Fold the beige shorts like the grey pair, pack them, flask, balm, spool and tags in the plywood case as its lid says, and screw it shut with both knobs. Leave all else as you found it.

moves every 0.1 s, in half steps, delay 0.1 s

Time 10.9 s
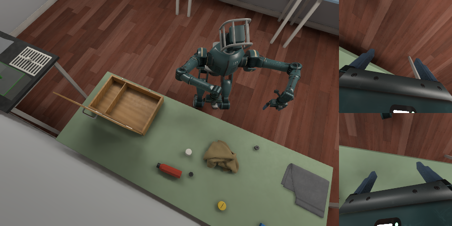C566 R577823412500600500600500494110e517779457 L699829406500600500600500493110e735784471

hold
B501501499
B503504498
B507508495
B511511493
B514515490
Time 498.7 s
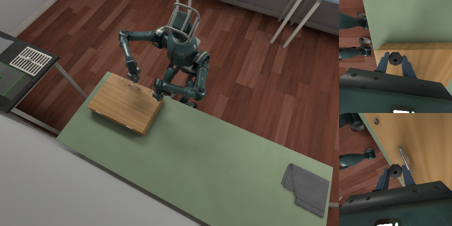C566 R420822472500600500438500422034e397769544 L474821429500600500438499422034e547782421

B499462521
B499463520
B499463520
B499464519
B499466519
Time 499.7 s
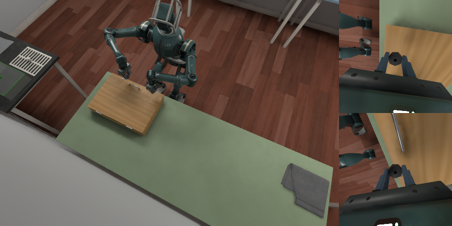C566 R400822481500600500450500414034e367769549 L460821446500600499449499414034e534782448

B500474514
B500476513
B499478511
B499481510
B499483510
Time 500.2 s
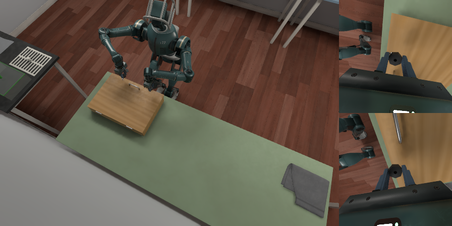C566 R394822483500600500453500411034e357769550 L455821451500600500453500412034e528782457

B499484509
B500486507
B500489506
B500491505
B499493504
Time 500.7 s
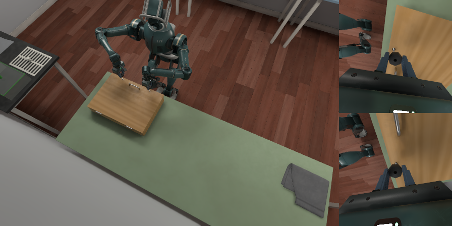C566 R390822485501600500456500410034e352769550 L452821454500600500456500410034e525782462

B499495503
hold
hold
hold
R500502500 L500504500
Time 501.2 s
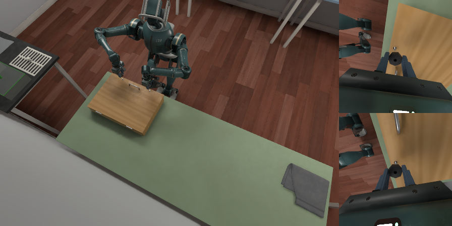C566 R389822485500600500457500410034e351769550 L452821454500600500457499410034e525782463

R498504501 L500510500
R497508503 L500516500
R497510503 L500522500
R497512503 L499524503
R497512503 L499526503
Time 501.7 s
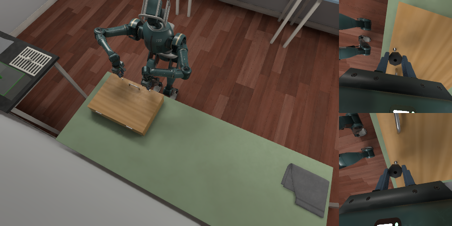C566 R389824485501600500457500410034e350770551 L452825455500600499457500410034e525784463

R495512504 L500526500
R494510502 L500524500
R496508501 L500518500
R498506501 L500512500
hold
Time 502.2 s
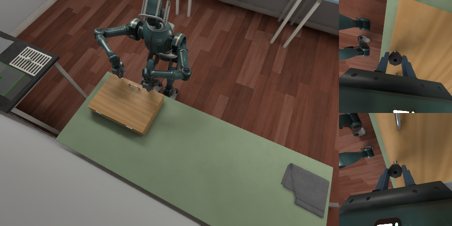C566 R387827486500600500457500410034e349771552 L452831455500600500456500410034e526787463

hold
hold
L500500500502500499500
L500502500
L500504500
L500506500
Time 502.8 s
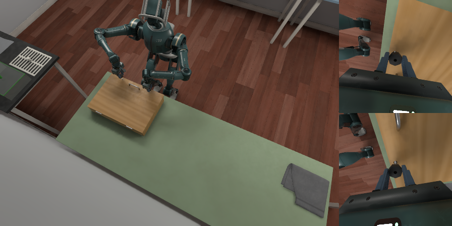C566 R387827486500600500457500410034e349771552 L452832455500600500456500410034e525787463

L500506500
L500504500
L500504500
L500504500
L500504500
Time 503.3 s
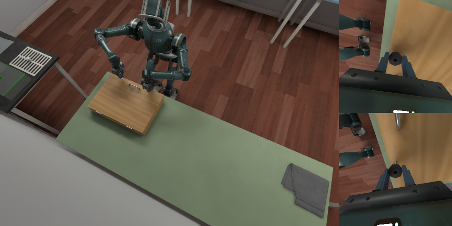C566 R387827486500600500457500410034e349771552 L452833455500600500456500410034e525788463

L498506501
hold
L500504500
L500504500
L500506500
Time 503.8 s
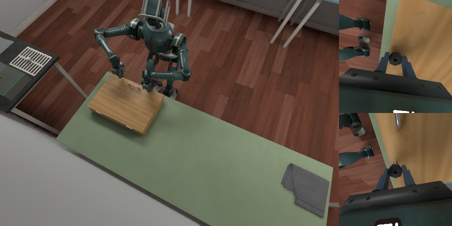C566 R387827486500600500457500410034e349771552 L452834455500600500456500410034e525789463

hold
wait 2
L500500500
L500502500
L500504500
hold
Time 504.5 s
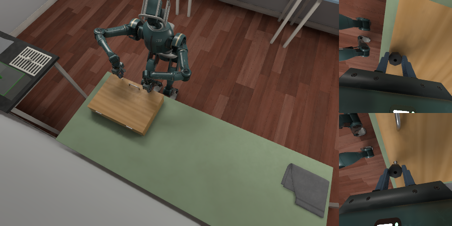C566 R388827486500600500457500410034e349771552 L452835455500600500456500410034e526789463

L500502500
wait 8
L498502501500502500500
L498502501500516500500
L498504501500534500500
L498504501500554500500
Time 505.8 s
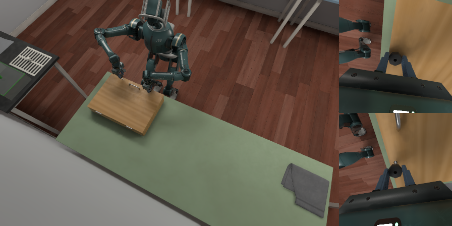C566 R388827486500600500457500410034e349771552 L452836455500600500446500416034e525789462

L500504500500572500500
L500502500500584500500
L500504500500590500500
L501504502501594502500
L501502502501594502500
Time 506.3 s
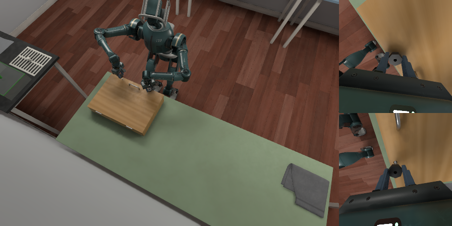C566 R387827486500600500457500410034e349771552 L451836455500600500402500479034e525791462

L501502502500592500500
L503504501500592500500
L503504501501592502500
L504504501500590500500
L504504501500582500500
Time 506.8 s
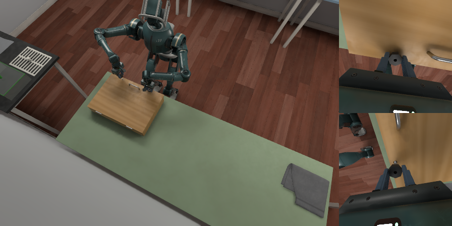C566 R387827486500600500457500410034e349771552 L451836455500600500421500561034e525792462

L504502501500570500500
L506504500500550500500
L506504500502532499500
L506504500502516499500
hold
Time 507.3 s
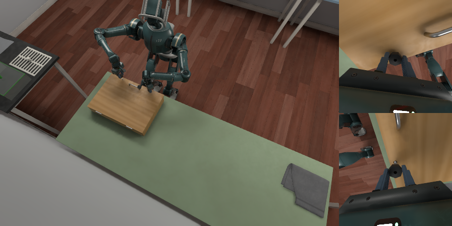C566 R387827486500600500457500410034e349771552 L451836455499600500453500588034e525793462

hold
L504502501
hold
hold
L503502503501500497507
hold
hold
L504502501
L504502501502498499500
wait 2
L500500500500500500518
hold
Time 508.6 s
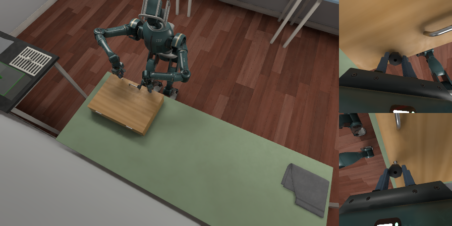C566 R387827486500600500457500410034e349771552 L451836455500600500453500588035e525793462

hold
hold
hold
hold
hold
L500500500500474500500
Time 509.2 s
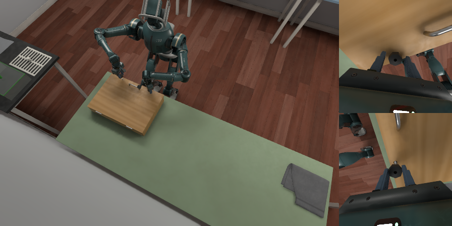C566 R387827486500600500457500410034e349771552 L451836455500600500453500588052e525793462

L500500500500426500500
L500500500500392500500
L500500500500382500500
L500500500501382497500
L500500500501382497500
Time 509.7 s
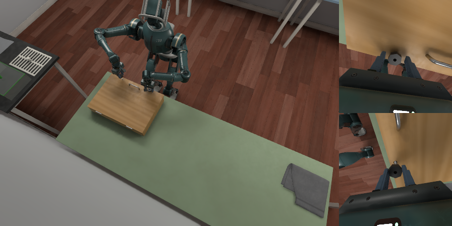C566 R387827486500600500457500410034e349771552 L451836455500600500400500504052e524794462

L500500500500382500500
L503500501500382500500
L502500499500382500500
L500500500499382498500
L500500500501380497500
